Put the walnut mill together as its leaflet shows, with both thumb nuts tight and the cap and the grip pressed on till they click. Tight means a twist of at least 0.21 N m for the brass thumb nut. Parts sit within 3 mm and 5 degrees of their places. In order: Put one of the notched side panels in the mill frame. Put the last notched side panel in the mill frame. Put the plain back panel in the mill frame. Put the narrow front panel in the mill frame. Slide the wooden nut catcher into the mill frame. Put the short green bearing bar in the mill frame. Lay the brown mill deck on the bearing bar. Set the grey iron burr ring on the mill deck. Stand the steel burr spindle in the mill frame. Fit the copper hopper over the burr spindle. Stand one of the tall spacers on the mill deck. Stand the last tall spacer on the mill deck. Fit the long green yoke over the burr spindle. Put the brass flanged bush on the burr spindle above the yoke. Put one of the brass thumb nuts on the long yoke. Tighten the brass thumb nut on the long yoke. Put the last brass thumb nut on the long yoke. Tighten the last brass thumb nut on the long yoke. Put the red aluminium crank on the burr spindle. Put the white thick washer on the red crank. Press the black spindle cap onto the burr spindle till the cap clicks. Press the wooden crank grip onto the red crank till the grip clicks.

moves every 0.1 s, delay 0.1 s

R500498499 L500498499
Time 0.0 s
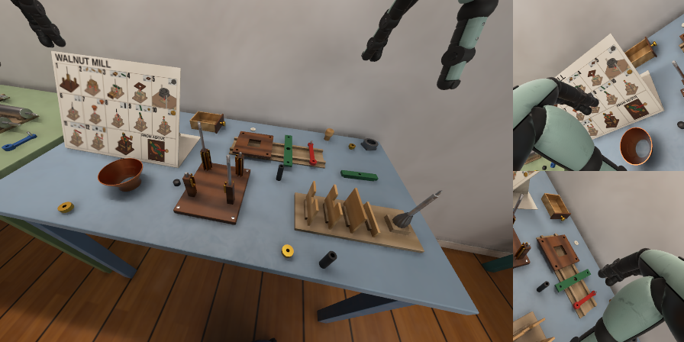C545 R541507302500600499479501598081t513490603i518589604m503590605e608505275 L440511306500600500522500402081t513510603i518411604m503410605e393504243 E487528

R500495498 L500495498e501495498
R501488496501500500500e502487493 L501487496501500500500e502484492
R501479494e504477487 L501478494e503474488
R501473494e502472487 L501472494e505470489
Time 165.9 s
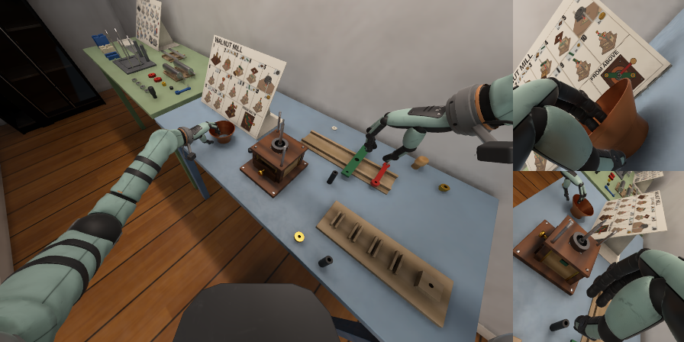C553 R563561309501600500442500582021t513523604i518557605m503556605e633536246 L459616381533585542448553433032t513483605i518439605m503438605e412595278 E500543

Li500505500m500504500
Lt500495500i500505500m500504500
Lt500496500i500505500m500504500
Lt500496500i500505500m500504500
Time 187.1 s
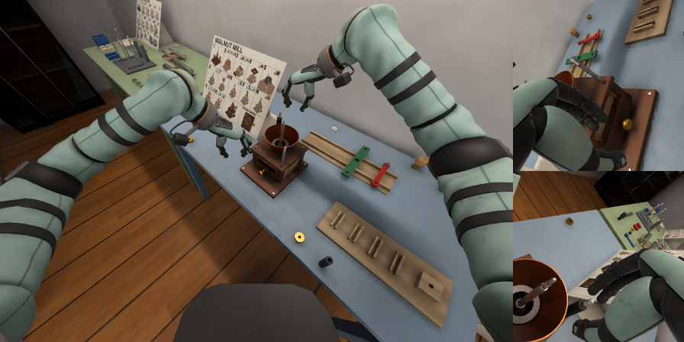C553 R529567359498600502415497552029t512519604i518560605m504560605e593555297 L486586330500600500401500484034t513484605i517437606m503437605e405565291 E500543

R529507457498503500500 L535511462
R529508457498503500500 L535511462
R529509457498503499500 L535511462500501499500
R529509457498503499500 L534510462e526514507
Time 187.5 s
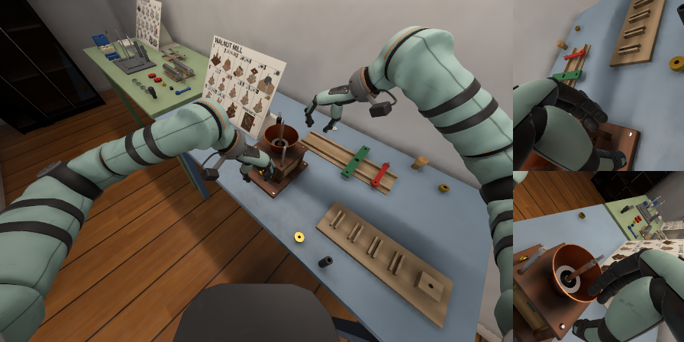C553 R542570340498600503418497557029t512519604i518560605m504560605e611558283 L502591313499600500401499484034t513484605i517437606m503437605e412569294 E500543

R528508457498504500500 L534510461e530514506
R528508457498504500500 L535511461499501500500
R528507458498503499500e527493453 L534511462
R525507463498502499500 L534511462500501499500
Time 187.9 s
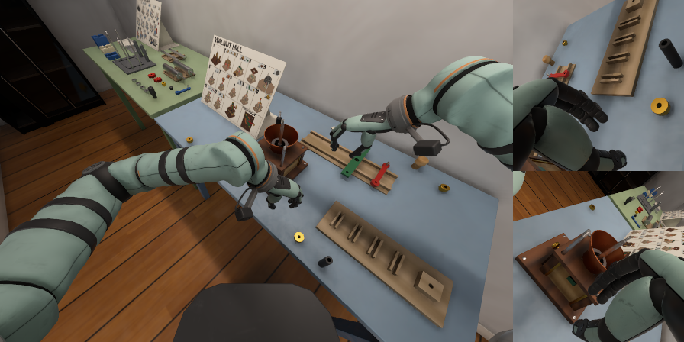C553 R556574319499600502422498562029t512519604i518560605m504560605e626556264 L519597295499600500401499486034t513484605i517437606m503437605e425573297 E500543

R519506470499502500500 L534511462
R510503482 L533510462
R503500493 L533510463500501500500e541512493
R500499499499500499500 L532510465
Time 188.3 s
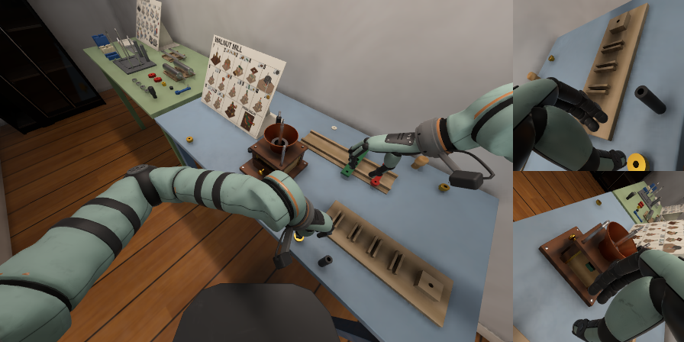C553 R563576310499600501423499564029t512519604i518560605m504560605e633553248 L533602280500600500401500486034t513484605i517437606m503437605e442577298 E500543

L528509468500501499500
R499498499 L516505480
L504500493
hold
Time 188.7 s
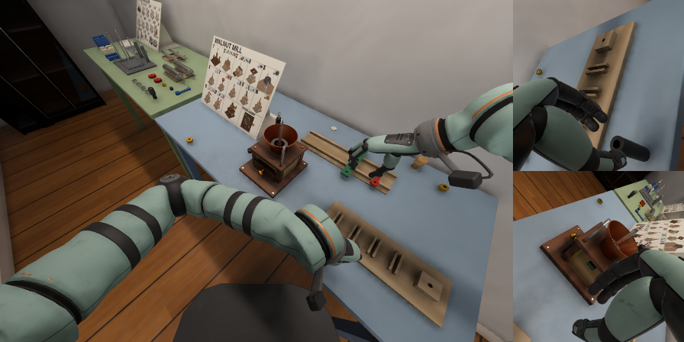C553 R563577310500600500423500564029t512519604i518560605m504560605e633553248 L545607268500600500401500488034t513484605i517437606m503437605e456581295 E500543

hold
L499499499
hold
hold
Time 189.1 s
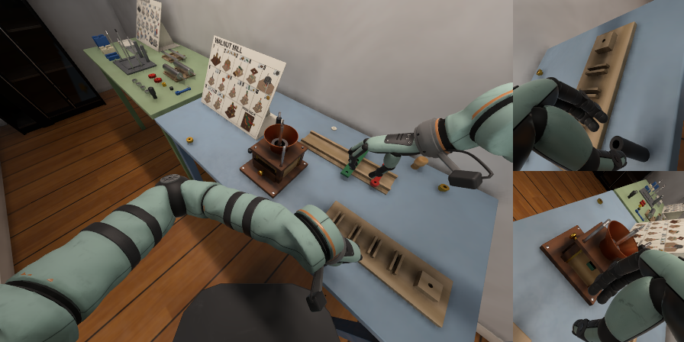C553 R563577310500600500423500564029t512519604i518560605m504560605e633553248 L545607268500600500401500488034t513484605i517437606m503437605e456581294 E500543

R498499499
hold
hold
hold
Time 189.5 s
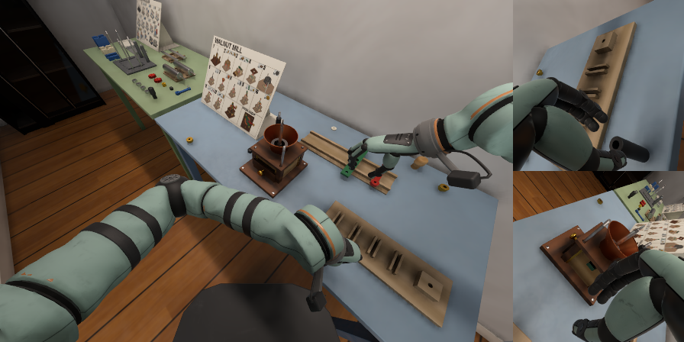C553 R563577310500600500423500564029t512519604i518560605m504560605e633553249 L545607268500600500401500488034t513484605i517437606m503437605e456581294 E500543

L498505500
L498512500501500500500
L498514500
L498513500
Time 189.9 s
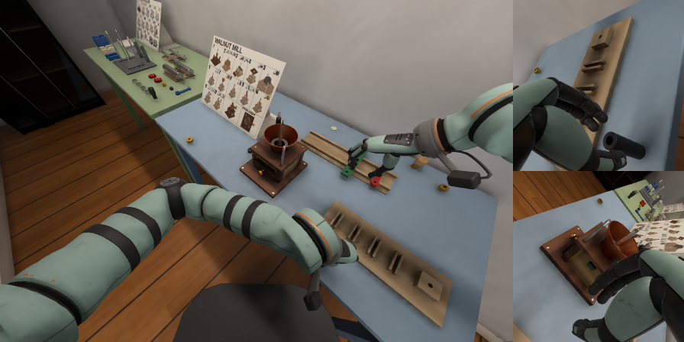C553 R563577310500600500423500564029t512519604i518560605m504560605e633553249 L544609268500600500401500488034t513484605i517437606m503437605e455583294 E500543

L499508499
hold
hold
hold
hold
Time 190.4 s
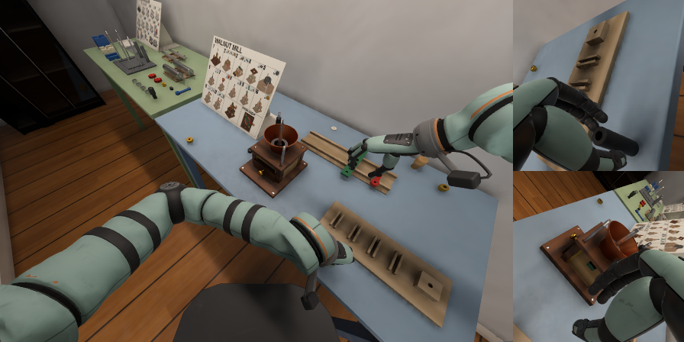C553 R563577310500600500423500564029t512519604i518560605m504560605e633553249 L544614268500600501401500488034t513484605i517437606m503437605e454586292 E500543

hold
L498498500
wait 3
Lt500494500i500507500m500505500
hold
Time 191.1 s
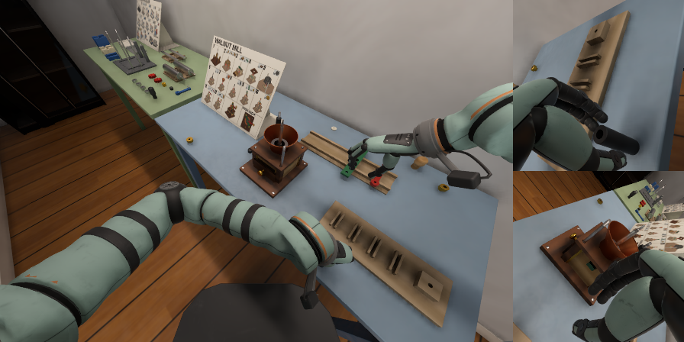C553 R563577310500600500423500564029t512519604i518560605m504560605e633553249 L544613268500600501401500488034t513484605i517437606m503437605e454585293 E500543

Lt500494500i500507500
Lt500495500i500507499m500505500
Lt500495500i500507499m500505500
Li500506500m500505500
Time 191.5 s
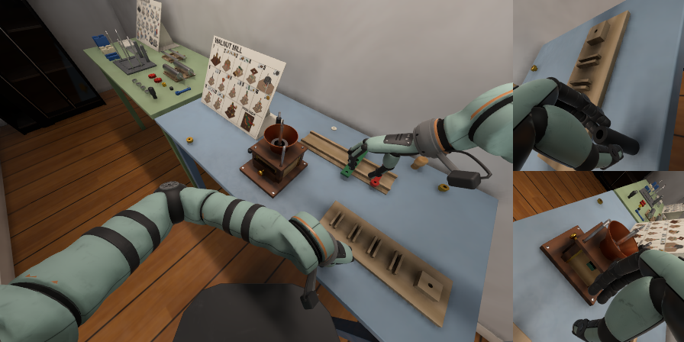C553 R563577310500600500423500564029t512519604i518560605m504560605e633553249 L544613268500600501401500488019t513477605i517446605m503444605e454585293 E500543

Lt500495500i500505500m500505500
Lt500500499i500499500m500505500
Lm500505500
Lt500501500m500505500
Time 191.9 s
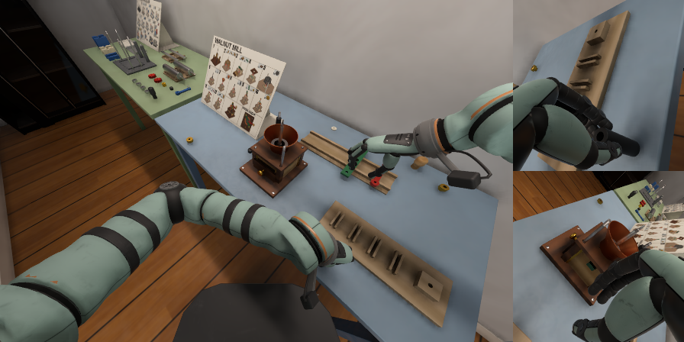C553 R563577310500600500423500564029t512519604i518560605m504560605e633553249 L544613268500600501401500488013t513475605i517449606m503449605e454585293 E500543

Lt500492498i500506498m500501499
Lt501486497i500509498m500501499
L499493499t501488498i500507499m500500499
L499484499t501489497i500506498m501502498
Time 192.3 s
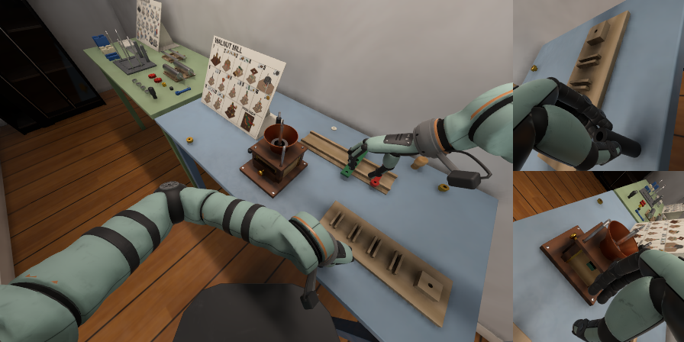C553 R563577310500600500423500564029t512519604i518560605m504560605e633553249 L544613268500600501401500488010t513473604i518450605m503450605e454585293 E500543

L496475507t501489497i499509497m501504498
L491470521500501500500t501488496
L486468532500502500500m500505498e483480513
L484469537500502500500t501487496i500510497e480481511
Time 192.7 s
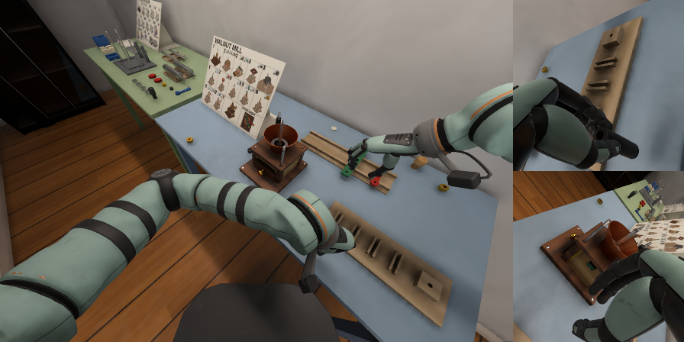C553 R563577310500600500423500564029t512519604i518560605m504560605e633553249 L542602275500600501401500489010t513473604i517450605m504449605e452579297 E500543

L484470539500502500500t501485495i500511496e480480510
L484469540500502500500t501483494i500512495m500506497e482480509
L484469540500502500500t502483494e484481507
L484470540500502500500
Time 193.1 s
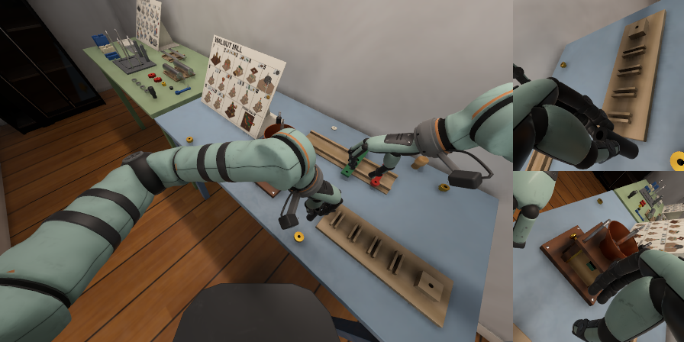C553 R563577309500600500423500564029t512519604i518560605m504560605e633552248 L535589292500600500400500492009t512472604i519452605m503450605e444570301 E500543

L484470539500502500500m501505498
L484470539500502500500
L484470540500502500500
L484470539500502500500
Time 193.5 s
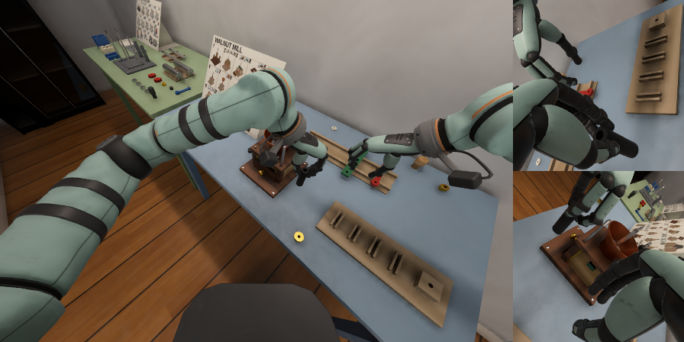C553 R563577309500600500423500564029t512519604i518560605m504560605e633553248 L528576311500600499400500495009t512472604i519452605m504450605e438561303 E500543

L484470539501502500500e501482503
L484471538501502501500e505482503
L487481530
L492498517500501500500t504483494i498511496
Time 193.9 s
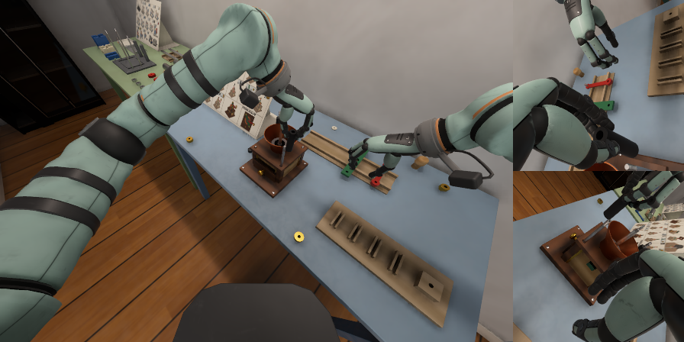C553 R563577309500600500423500564029t512519604i518560605m504560605e633552248 L522564328500600499400500499009t512472604i519452605m504450605e438552304 E500543

L496506507
L498503502
hold
hold
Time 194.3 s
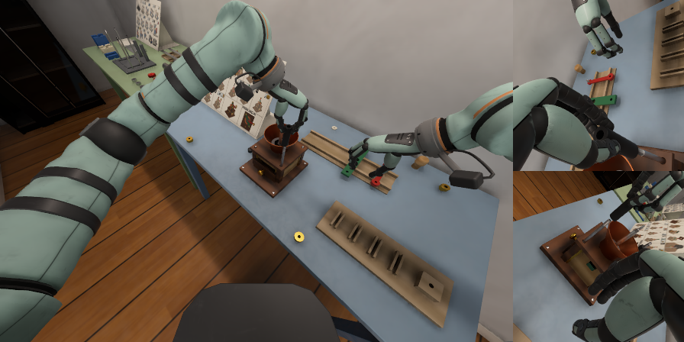C553 R563576309500600500423500564029t512519604i518560605m504560605e633552248 L520565331500600499400500500009t513472604i519451605m504450605e438552304 E500543

hold
L499502499498499499500
L499505500496499497500
L498506500
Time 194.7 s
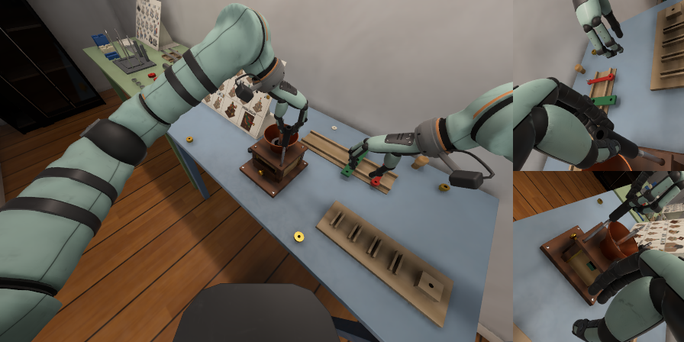C553 R563576309500600500423500564029t512519604i518560605m504560605e633552248 L520566331501600497400501499009t513472604i519451605m504450605e438552304 E500543

L498505499499500499500
L499502499t504483494i498513495
hold
L499499498
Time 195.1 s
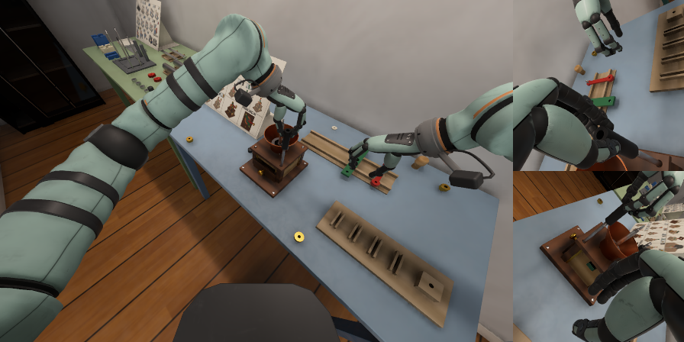C553 R563576309500600500423500564029t512519604i518560605m504560605e633552248 L520569332503600495400503499009t514472604i518451605m504450605e438555304 E500543

hold
L499500499
L499508499
L499517499499500500500
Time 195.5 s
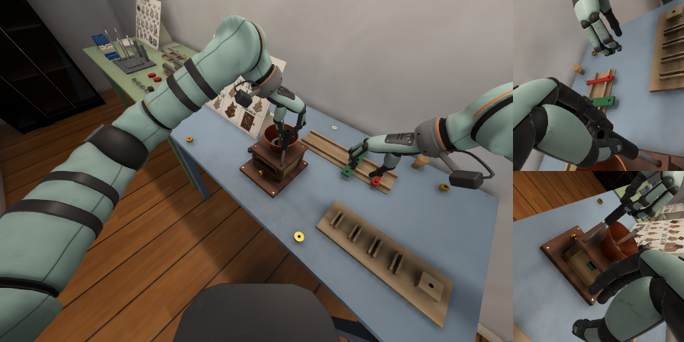C553 R563576309500600500423500564029t512519604i518560605m504560605e633552248 L520569332503600495400503499009t515472605i518451606m504451604e438555304 E500543

L498521499
L498522499t501483494m500503499
L499522499
L499522499499501500500
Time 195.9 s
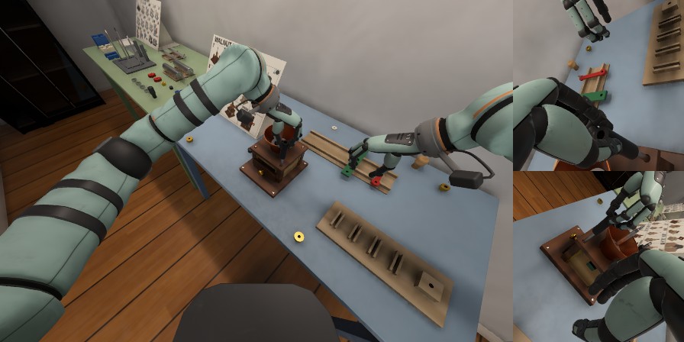C553 R563576309500600500423500564029t512519604i518560605m504560605e633552248 L520579332503600494400503499009t515472605i518451606m504450605e437561303 E500543

L499520498
L499515498
L499508499
hold
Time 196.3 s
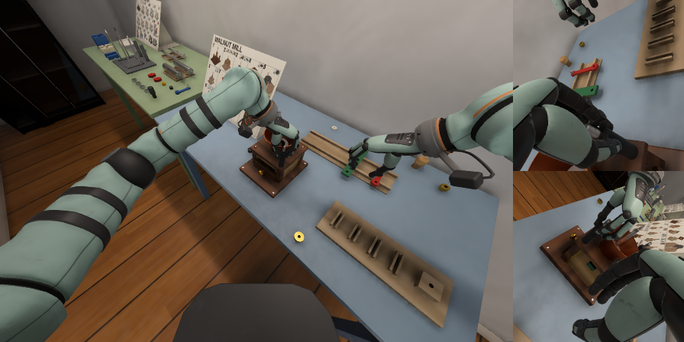C553 R563576309500600500423500564029t512519604i518560605m504560605e633552248 L520587331503600493400502500009t514472604i518451606m503450605e437567301 E500543

Lt500483494i499513494
hold
Lt500487496i500510496
R499498499 Lt501496499i500503499m500501500
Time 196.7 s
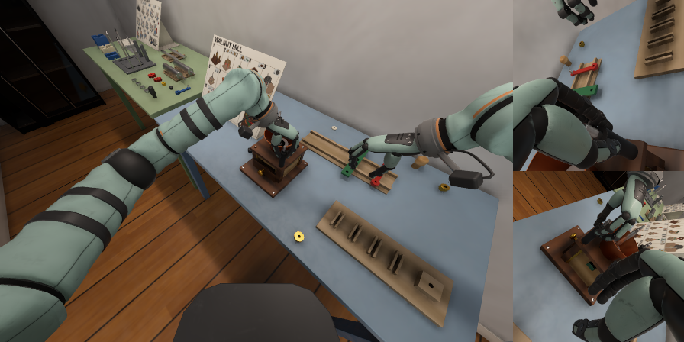C553 R563576309500600500423500564029t512519604i518560605m504560605e633552248 L520588332503600493400503500009t514472604i517451605m503450605e437568301 E500543

Lt501500500i500499500m500499500
Lt501501500i500498500
Lt500502500i500498500m500498500
Lt500502500i500498500m500497500
Lt500505500i500493500m500494500
Lt499507500i500491500m500492500
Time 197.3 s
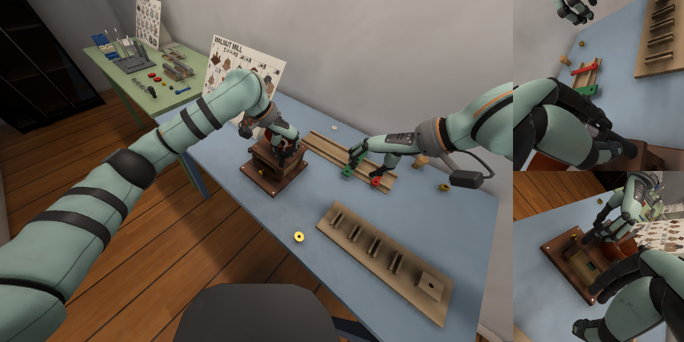C553 R563576309500600500423500564029t512519604i518560605m504560605e633552248 L520588331502600493400502500014t514475605i518448605m503448605e437568301 E500543

hold
Lt499503500i500496500
hold
hold
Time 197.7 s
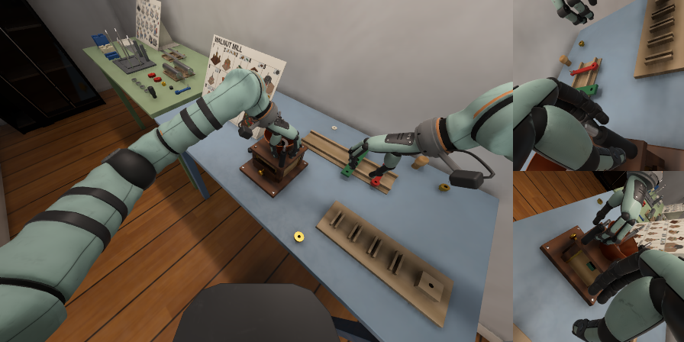C553 R563576309500600500423500564029t512519604i518560605m504560605e633552248 L520588331502600493400502500029t513481605i518440605m503440605e437568301 E500543

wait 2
R508508511t500494500i500505500m500505500 L499487499
R517518523500501500500t500491500i500509500m500508500 L498475499
R522524530500502500500 L493464501500499500500
R525527534 L487457504
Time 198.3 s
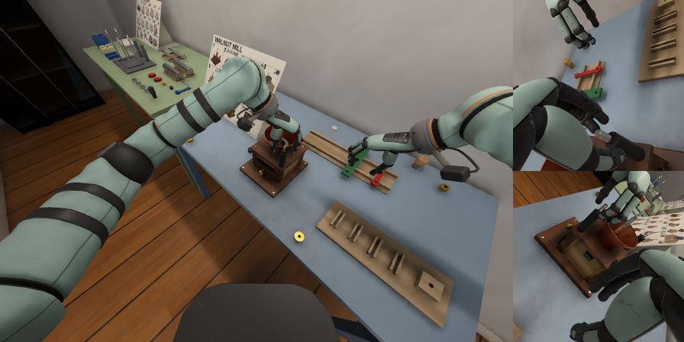C553 R568582316500600500424500565040t512513604i518566605m504566605e633556249 L520581332502600493400502499029t513481605i518440605m503440605e437564302 E500543

R526529536500501499500m500502500e489529513 L475460509501498500500
R525529536500502499500 L463466513501497500500
R525528536501502499500 L456473516501497500500e478487498
R525528536501502499500 L454478518501496501500
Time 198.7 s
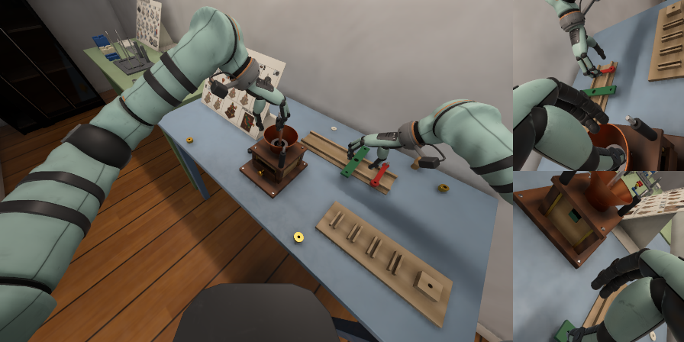C553 R579596332499600499425500566046t512510604i518569605m504569605e628568254 L507566337503600495400503496029t513481605i518440605m503440605e430554303 E500543

R526529536501502499500 L453480519501496501500
R526528536 L453480518502496501500
R524525532501502499500 L453481518502496501500
R519520526 L454481518501496501500
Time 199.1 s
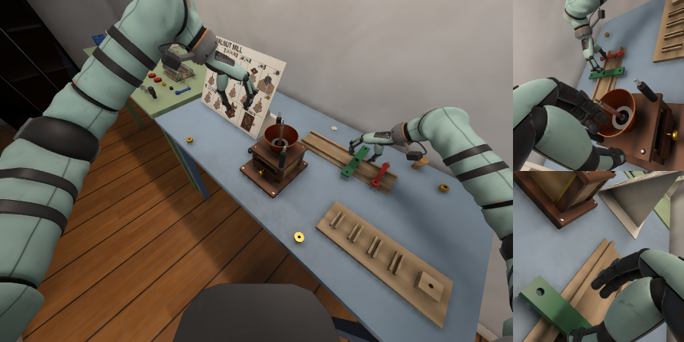C553 R590607346499600499426500568046t512510604i518569605m504569605e622575262 L490558344502600497400502490029t513481605i518440605m503440605e419549301 E500543

R510511515 L454481517501497501500
L454480517502497501500
R500498499 L459482515502496501500
L467486511501497501500
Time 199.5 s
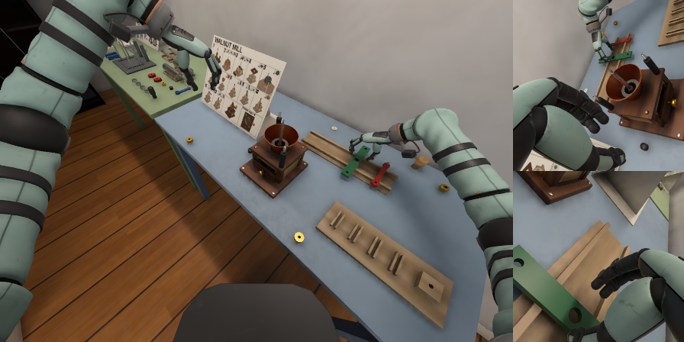C553 R595613354499600499427500569046t512510604i518569605m504569605e617577268 L467549354502600499401501484029t513481605i518440605m503440605e413542298 E500543

L481492506
hold
hold
hold
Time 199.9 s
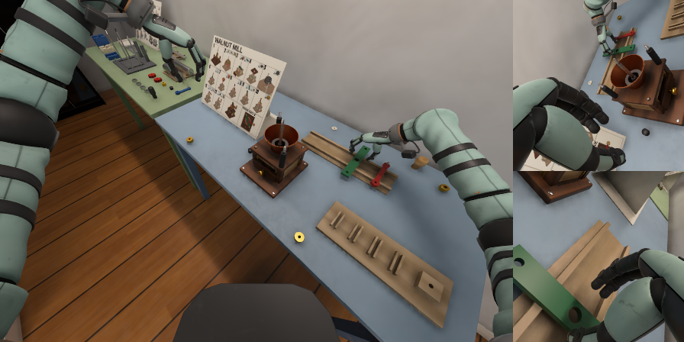C553 R595613354499600500427500569046t512510604i518569605m504569605e618578268 L461547357501600500402501483029t513481605i518440605m503440605e411539298 E500543

hold
hold
hold
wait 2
R500505500500500499500
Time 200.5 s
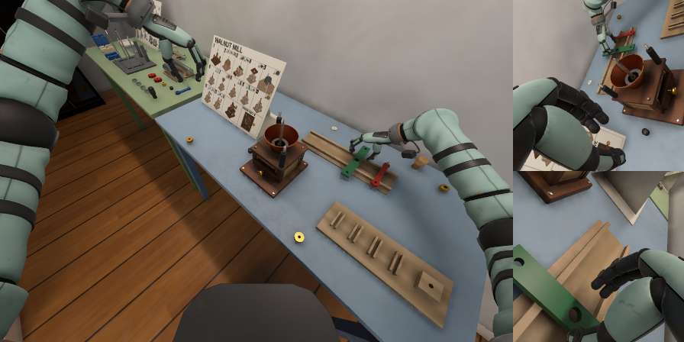C553 R595613354499600500427500569046t512510604i518569605m504569605e618577268 L461547357501600500402501483029t513481605i518440605m503440605e411539298 E500543

R500512500
R500514499 L499499498
R500513499
R499507499
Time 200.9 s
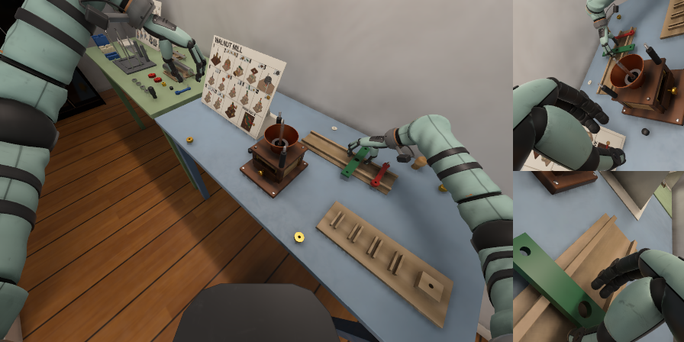C553 R596619354500600499428501569046t512510604i518569605m504569605e616580268 L461547356501600500402501483029t513481605i518440605m503440605e411539298 E500543

hold
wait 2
Rt500506500i500495500m500495500
hold
Ri500495500m500495500
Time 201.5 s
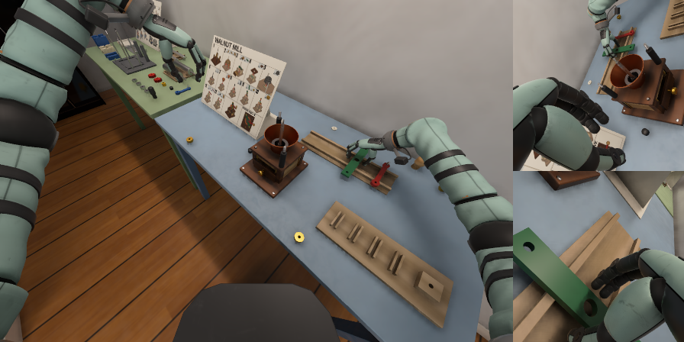C553 R596621354500600499427501569045t512511604i518568605m504568605e616581268 L461547356501600500402501483029t513481605i518440605m503440605e411539298 E500543

Rt500504500i500495500m500495500
Rt500504500i500495500m500495500
Rt500504500i500495500m500495500
Rt500504500i500495500m500495500
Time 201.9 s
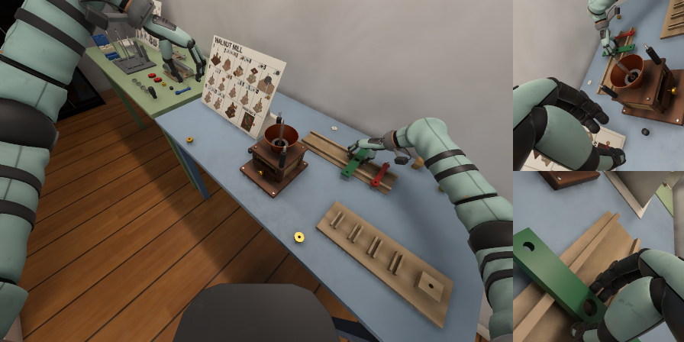C553 R596621354500600499427501569032t512517604i518561605m504561605e616581268 L461547356501600500402501483029t513481605i518440605m503440605e411539298 E500543

Rt500504500i500495500m500495500
Rt500501500i500499500m500499500
Rt501507498i500497499m500499499
Rt501514497i499493498m500497499
Rt502517495i499490497m500495498
R499493499
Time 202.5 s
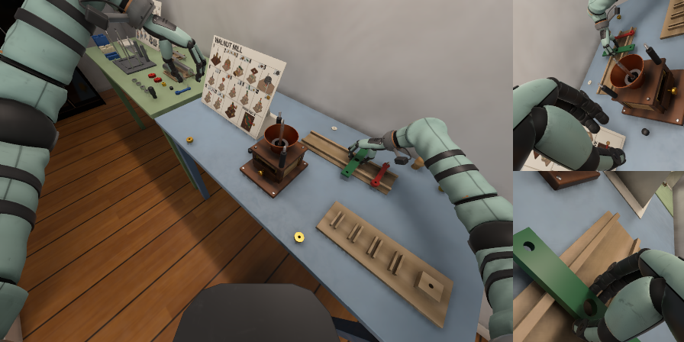C553 R596621354500600499427501569026t513520604i518558605m504558605e616581268 L461547356501600500402501483029t513481605i518440605m503440605e411539298 E500543

R499483499t501516496i500489497m500493498
R490473498501498500500
R476467498501494500500 L499498498
R465466497500490500500m500494498
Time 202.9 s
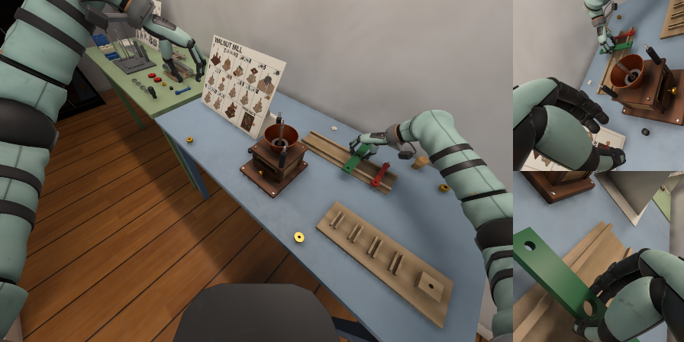C553 R592613354500600500426500567025t513520604i518558605m503558605e617578268 L461547356501600500402501483029t513481605i518440605m503440605e411539297 E500543

R459466497499488500500
R456467498500487500500
R456467498500487500500
R457467497500487501500
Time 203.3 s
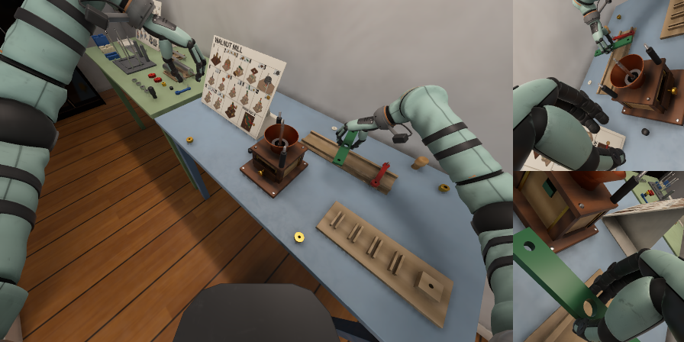C553 R575599353501600500415501552025t513520604i518557605m503558605e615573274 L461547356501600500402501483029t513481605i518440605m503440605e411539297 E500543

R457467497500488501500
R456467497500488500500
R456467497500487500500
R457467497500487501500e473486525
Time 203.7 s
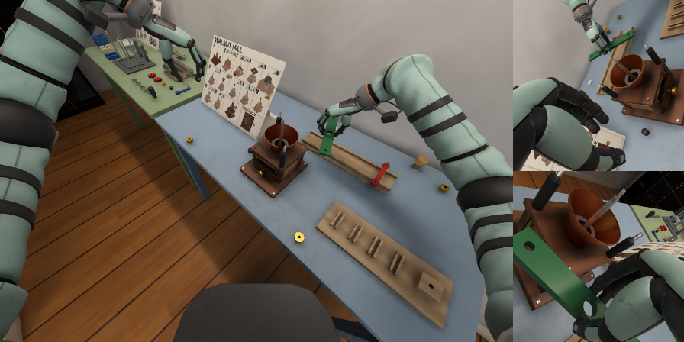C553 R556585353501600500406501535025t513520604i518557605m503558605e608566284 L461547356501600500402501483029t513481605i518440605m503440605e411539297 E500543

R457467497500488501500e471485525
R457467497500488500500e469481524
R458467497500488500500
R458471497500488501500
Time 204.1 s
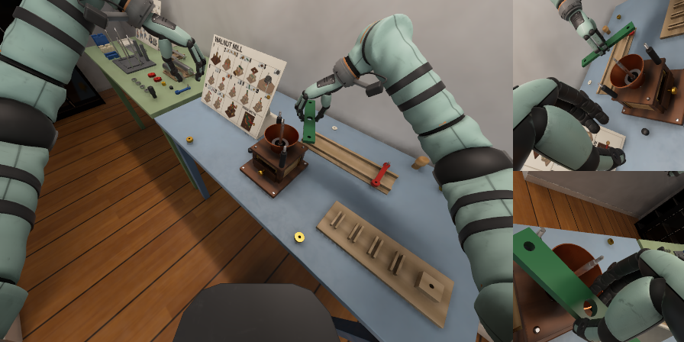C553 R537571352501600500401500516025t513520604i518557605m503558605e597559294 L461546356501600500402501483029t513481605i518440605m503440605e411539297 E500543

R458480497500488501500
R468493498500491500500
R484509498501495500500
R496513498
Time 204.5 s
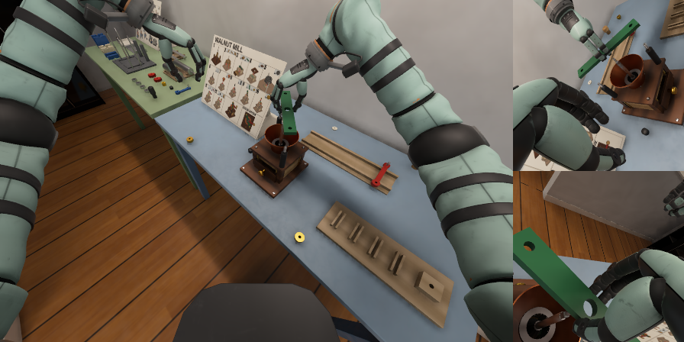C553 R521566351500600500400500501025t513520604i518557605m503558605e584552301 L461547356501600500402501483029t513481605i518440605m503440605e412539297 E500543

R501506498
hold
hold
hold
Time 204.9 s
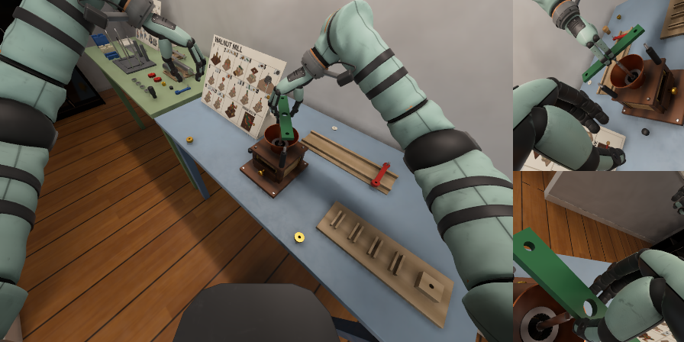C553 R521569351500600500400500500025t513520604i518557605m503558605e583555300 L461546356501600500402501483029t513481605i518440605m503440605e411539297 E500543

R500506500499499500500
R500514500
R501518499
R501518499
